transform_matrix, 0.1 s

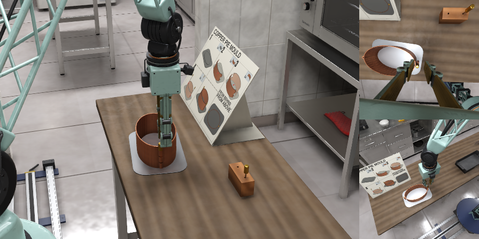R 459 -527 130, 2 -1 -100, -98 22 -2, 38. Base. Camera -766 -81 908, 81 -33 -49, -38 -93 0
matrix: -0.221 -0.975 0.020 0.459 -0.975 0.221 -0.010 -0.527 0.005 -0.022 -1.000 0.130; gripper: 0.038
base: 0.000 0.000 0.000

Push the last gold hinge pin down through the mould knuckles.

matrix: -0.221 -0.975 0.018 0.430 -0.975 0.221 -0.004 -0.561 0.000 -0.018 -1.000 0.136
